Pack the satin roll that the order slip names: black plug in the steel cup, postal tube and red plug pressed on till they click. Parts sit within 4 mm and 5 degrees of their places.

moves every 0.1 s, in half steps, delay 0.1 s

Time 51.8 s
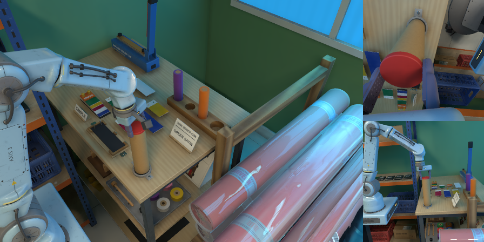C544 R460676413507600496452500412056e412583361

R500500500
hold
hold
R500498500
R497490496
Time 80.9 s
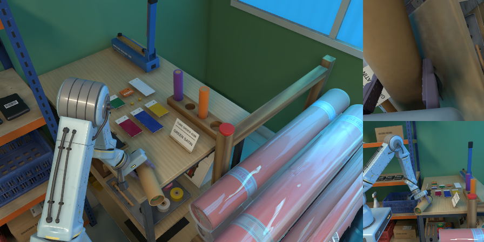C544 R463726407552585503420550466054e445608375

R506500487498502498500
R506498487498502498500
R503500495
hold
hold
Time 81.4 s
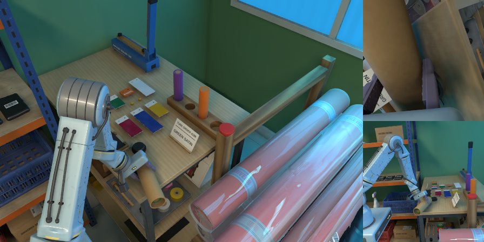C544 R464726405553585501420550466054e446608375

hold
hold
hold
R498500500
hold
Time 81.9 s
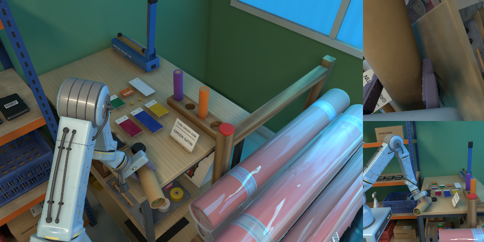C544 R464726405553585501420550466054e446608375

hold
hold
R500486500
R502474502
R520472509500494498500
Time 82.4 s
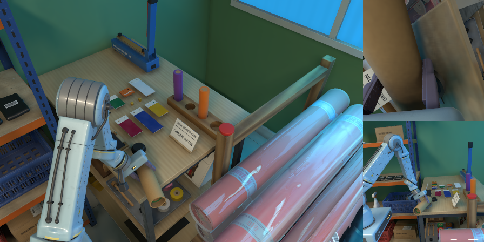C544 R464724405553585501420550466054e445607374

R542480519498486498500
R557492525498482498500
R564500530500478498500
R566504531500478498500
R566504530500478498500e540512497
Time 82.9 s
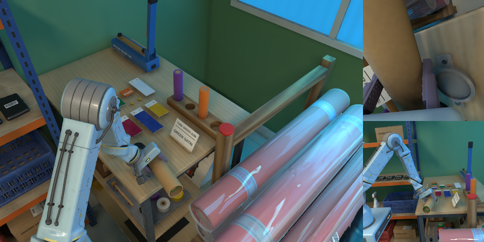C544 R477721411553584508427550454054e450606371

R566504530498478498500
R566504530498478500500
R564504532498478498500
R562506528497478494500
R538504520490486489500
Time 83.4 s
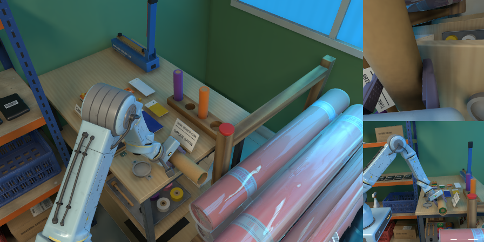C544 R495723419552584517439550439054e460609370

R514500510485494482500
R497492507482498477500
R495486505480500475500
R493480507482500475500
R493478509486498474500
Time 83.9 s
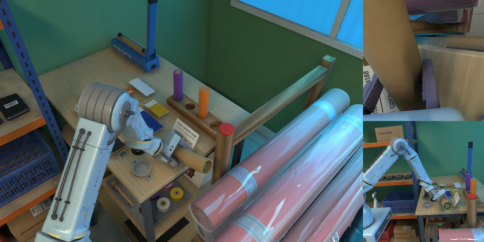C544 R498721422567574506452549427054e454614378

R491478510489496471500
R491480510489494471500
R490480512489492471500
R492480512489492471500
R490482512487492470500
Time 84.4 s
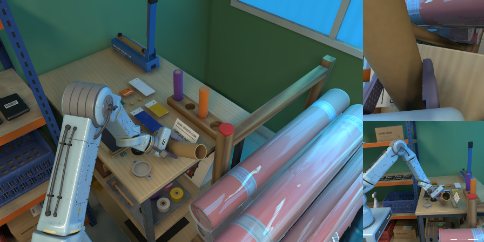C544 R496716424582558504467552421054e445616383

R490484512487492472500
R490484512487492472500
R490484514485490472500
R488486514485490472500
R488488514485490472500
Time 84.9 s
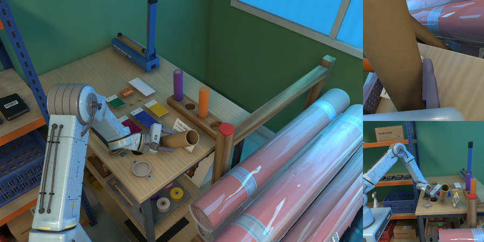C544 R493711428593536505487548413054e433621388

R488490514485488472500
R488490514483488472500
R488490514484488474500
R488490514484488474500
R489490516484488474500
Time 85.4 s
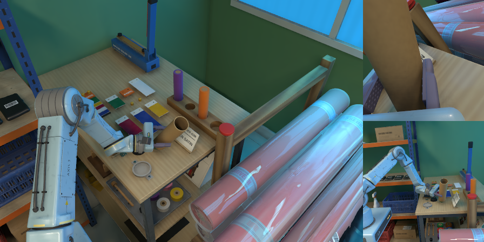C544 R490707432598514512506537407054e422628393

R487492516484488476500
R487492516484486476500
R487492516484486476500
R487494518484488476500
R485496519484488478500
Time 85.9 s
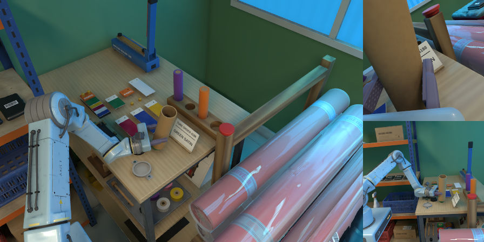C544 R487705436597495524524519405054e412635396

R485496517485488480500
R486496514485488482500
R492498512490492488500e488514504
R495498507495494493500
R500500502497498496500
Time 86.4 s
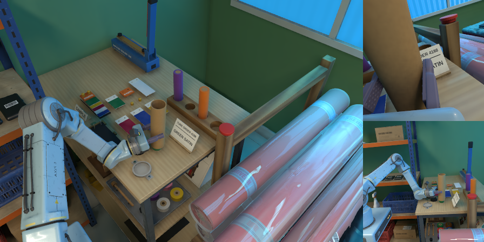C544 R484704441592484535536502407054e405642398

R500500500
R500500500
hold
R500498500
R498492500500500498500
R496484501499500496500
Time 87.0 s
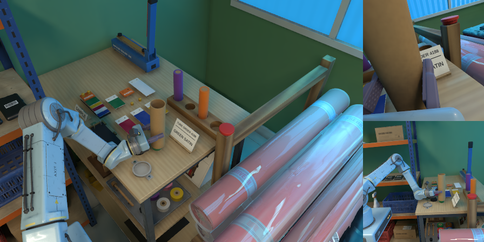C544 R484704441592483535536502407054e404642398

R496478501499500496500
R496474501501500496500
R494474501501500496500
R494474501499500496500
R496472501499500496500
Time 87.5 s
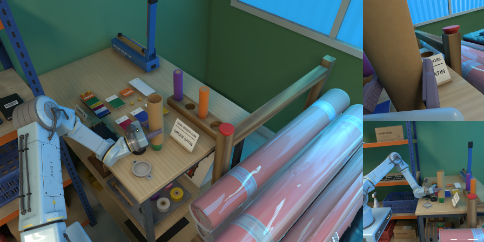C544 R482698441591480535536500407054e402639396

R498468500499500496500
R498456500
R500442500
R500436500
R500438500
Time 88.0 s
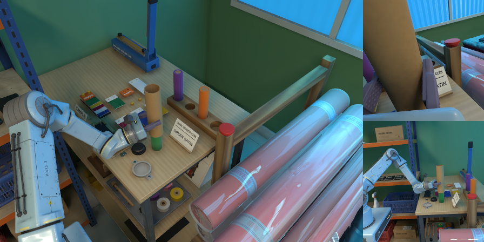C544 R482686441591478535536499407054e401632392

R500438500
R500436498
R500436498
R500436500
R500438500e512458465
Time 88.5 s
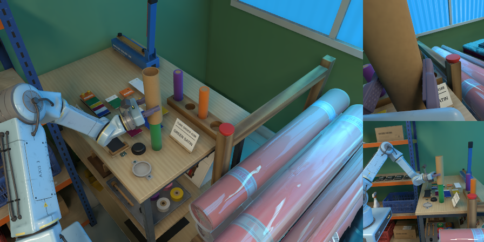C544 R482669441591478535536499407054e402619383

R500440500
R500452500
R498466500
R500482500
hold
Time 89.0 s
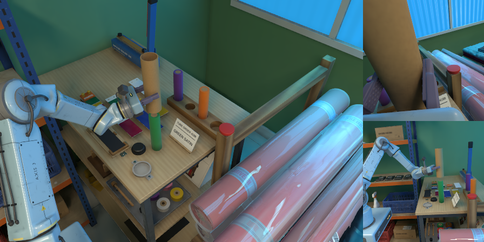C544 R482656441591478535536499407054e404610375

hold
hold
R500492500504500501500
R500484500507500503500
R500484498515500508500
R499488496524500512500
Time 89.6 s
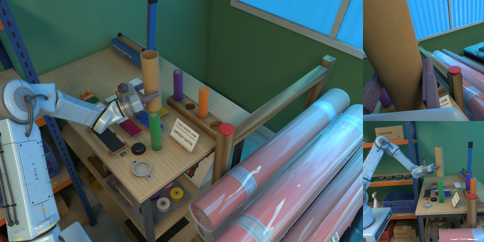C544 R482655441591478535536501407054e404608374

R499492496529500515500
R499496496531500515500
R499500496533500517500
R500500498533500517500
R499500496533500517500
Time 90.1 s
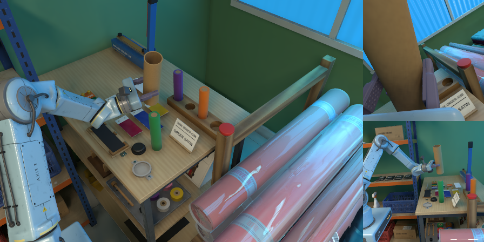C544 R482653440594482529534531411054e407606372

R500504498533500517500
R502506498533500517500
R504508497533498517500
R504510497536498518500
R504510497536500518500
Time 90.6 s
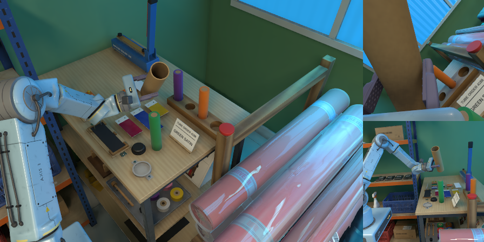C544 R482654439596488524527562426054e410605371

R504512499533500517500
R502514500533500517500
R504516499533500517500
R504516499533498517500
R506518499534500519500
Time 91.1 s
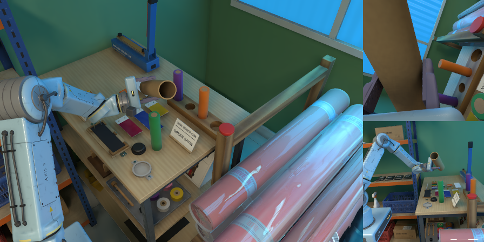C544 R483657439598496522515586451054e414604371

R506518499534500519500
R504518501533500517500
R504518499533500517500
R506518501533498517500
R506518501533498517500
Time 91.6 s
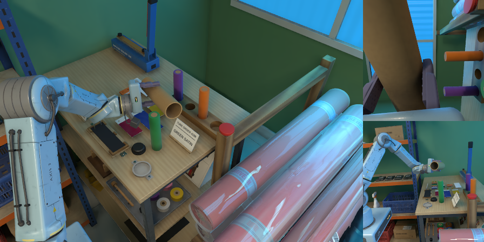C544 R484662439598504522500598481054e418603371

R506518499533500517500
R504518499533500517500
R506518499534500519500
R504518501534500519500
R504518501533500517500
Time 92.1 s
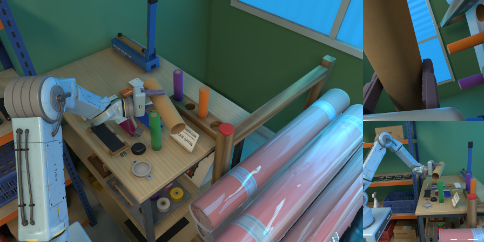C544 R485667439596512525484598513054e423603371

R504518501533498517500
R506518501533498517500
R504518501533500517500
R504518501533500517500
R504518501533500517500
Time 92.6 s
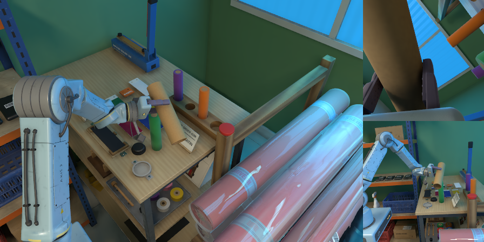C544 R486672439594518530470585543054e427602371

R506520499533500517500
R506522499533498517500
R508522499534498519500
R508524497534500519500
R508526497533500517500
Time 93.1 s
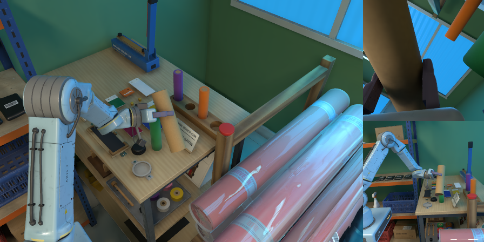C544 R488678439590522537458561567054e432603371

R508526497535500516500
R510528496535500516500
R512530496533498517500
R512532496533498517500
R511530494534500519500
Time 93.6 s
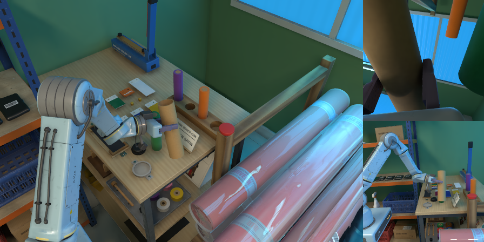C544 R490685438587523544451530582054e438605373

R511530494531500517500
R509528494524498512500
R506528497515500508500
R502526498
R500516500
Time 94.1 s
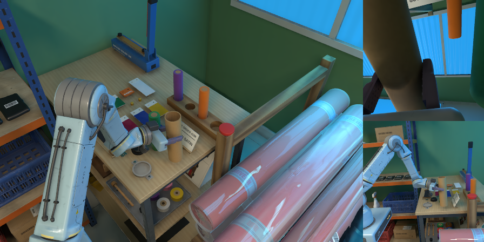C544 R493693437584522550448502586054e444609376

hold
hold
hold
R500502500
R500506500
R500508500
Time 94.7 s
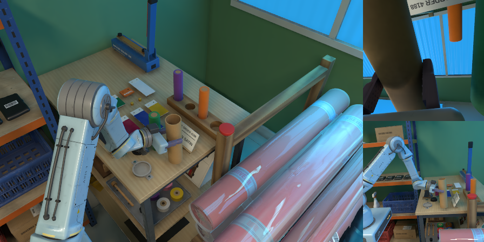C544 R493696437584522550449501586054e445611377

R500510500
R500510500
R500510500
R500508500
R500508500
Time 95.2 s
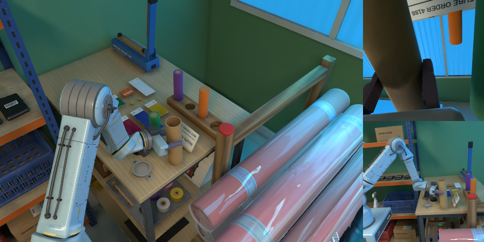C544 R493698437584522550449501586054e445612379

R500500500
hold
hold
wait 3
R498500500502500500518
hold
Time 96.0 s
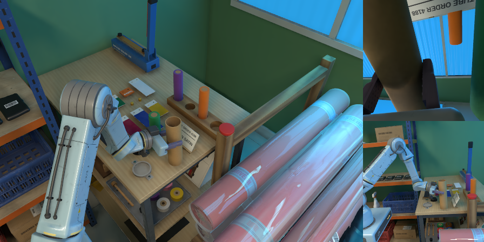C544 R493698437584522550449501586054e445612379

hold
hold
hold
hold
R496498501
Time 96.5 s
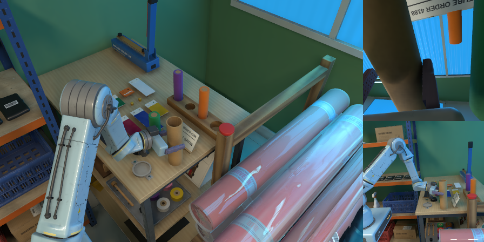C544 R493698437584521550449501586072e445613379

R486496500
R470492493
R452486478
R442480471498498498494
R446474479491494497500
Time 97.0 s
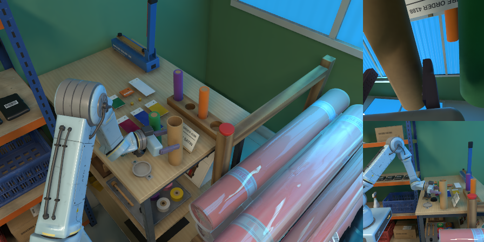C544 R486696435584521550449501586072e441610378

R454470490485490494500
R466470502480486489500
R473474511475482486500
R480480512471482485500
R483486509471482485500
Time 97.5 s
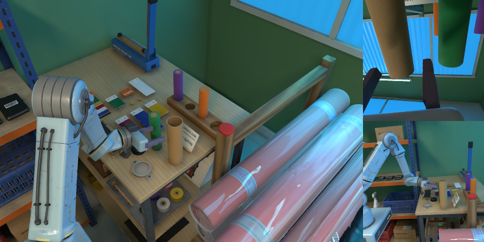C544 R475689433580524556440517578066e435603371

R485490509471480487500
R487492506471480487500
R489492506471480487500
R489496506471480485500
R491496506471482485500
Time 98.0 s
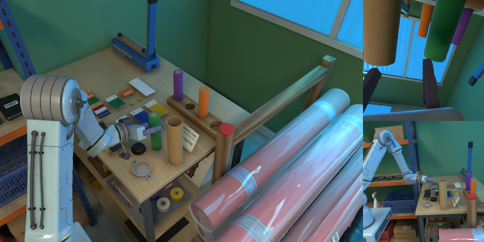C544 R471686435572530562432545557066e433599366

R491496506471482487500
R493498505471480487500
R492498503471480485500
R492500503471480485500
R492500503471480487500
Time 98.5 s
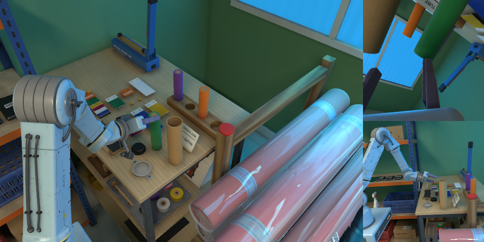C544 R469685436565538566431566529066e432596362

R494500503471482487500
R492500503471482487500e488492488
R492502503471480485500e486494490
R494500501471480485500
R496500501473480486500
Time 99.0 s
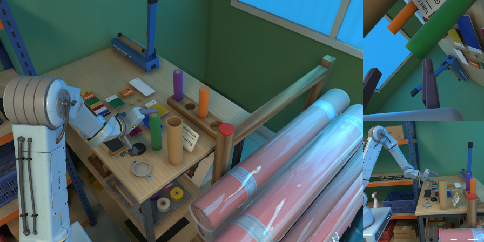C544 R466686437558549565440579494066e430594358

R494502501471480487500
R494506501471482485500
R494506503471482485500
R496506501471482487500
R494508501471480487500
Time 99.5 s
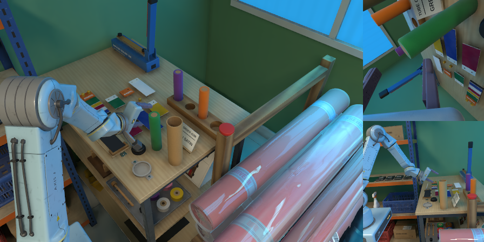C544 R465686438554558561453581465066e428593357

R494508501471480485500
R496512501471480485500
R496514501471482487500
R496514501471482487500
R494516501471480485500
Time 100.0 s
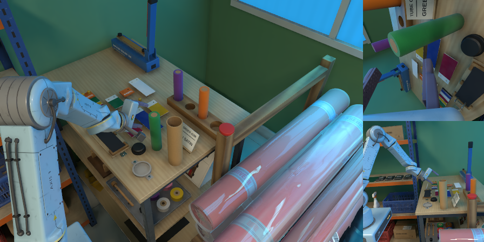C544 R464689438551567554471572437066e424594358

R496518499471480485500
R496522499471480485500
R498524500469480485500
R498526500471480487500
R498530500471480487500
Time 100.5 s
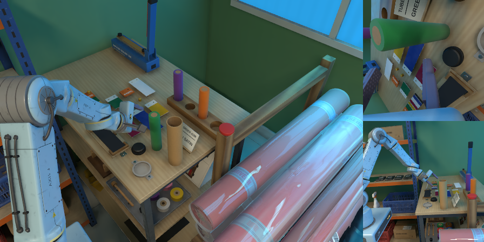C544 R463695438551573544494555416066e422597363

R496534499471480485500
R496538501471480485500
R496540501471480487500
R500544500471482487500
R500550500471482485500
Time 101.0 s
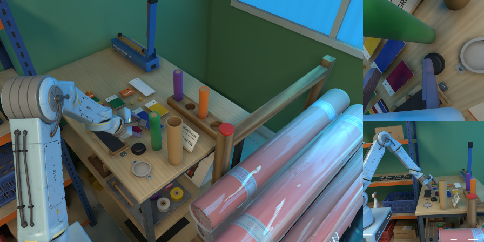C544 R462704438554577534517530406066e422602370

R498552500471480485500
R498552498474482488500
R500546498478486490500
R500538500487490494500
R500524500495496497500
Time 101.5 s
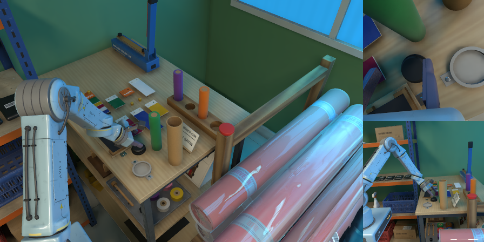C544 R462717438558578523534502406066e421611380

R500512500
R500504500500500500500
hold
hold
hold
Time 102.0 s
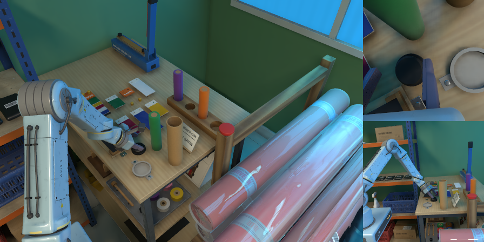C544 R462721438559578523536500407066e420614382

R496512501
R494524501
R495526505
R497522505
R499514504
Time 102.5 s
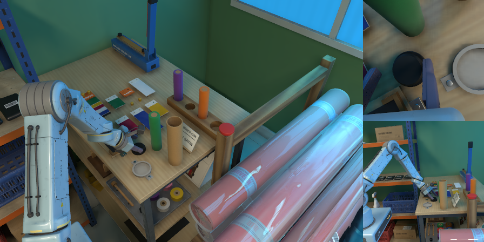C544 R461725438559578523536500407066e419617385

hold
hold
R500500498500500500460
R500500498500500500460
R500500500500500500460
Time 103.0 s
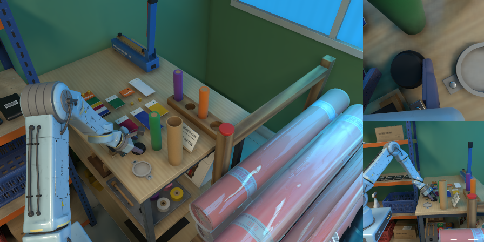C544 R461726439559578523536500407066e419618386

R500500500500500500460
R500500500500500500460
R500500500500500500490
R500500500500500500490
R500500500500500500490
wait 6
R502500500
hold
hold
